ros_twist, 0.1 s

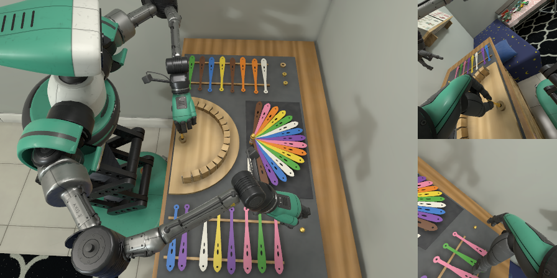R 647 -311 984, -1 0 -100, 100 3 -1, 96, tips 15 -12 123, 23 106 124, 6 106 125, -10 40 66, -21 39 60. L 351 5 897, 1 -4 -100, -17 98 -5, 0, tips 15 -39 125, 16 -55 126, 6 -44 71, -10 -40 63, -21 -40 57. Base. Camera 476 -571 1768, -3 52 -85, 100 4 -1

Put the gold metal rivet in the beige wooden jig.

right_twist: {linear: {x: 0.000, y: 0.000, z: 0.000}, angular: {x: 0.00, y: 0.00, z: 0.00}}
right_gripper: {position: 0.096}
right_thumb: {thumb_x: 0.000, thumb_y: 0.000, thumb_z: 0.000}
right_index: {index_x: 0.000, index_y: 0.000, index_z: 0.000}
right_middle: {middle_x: 0.000, middle_y: 0.000, middle_z: 0.000}
right_ring: {ring_x: 0.000, ring_y: 0.000, ring_z: 0.000}
right_little: {little_x: 0.000, little_y: 0.000, little_z: 0.000}
left_twist: {linear: {x: -0.002, y: 0.001, z: -0.004}, angular: {x: 0.00, y: 0.00, z: 0.00}}
left_gripper: {position: 0.000}
left_thumb: {thumb_x: 0.000, thumb_y: 0.000, thumb_z: 0.000}
left_index: {index_x: 0.000, index_y: 0.000, index_z: 0.000}
left_middle: {middle_x: 0.000, middle_y: 0.000, middle_z: 0.000}
left_ring: {ring_x: 0.000, ring_y: 0.000, ring_z: 0.000}
left_little: {little_x: 0.000, little_y: 0.000, little_z: 0.000}
cmd_vel: {linear: {x: 0.000, y: 0.000}, angular: {z: 0.00}}
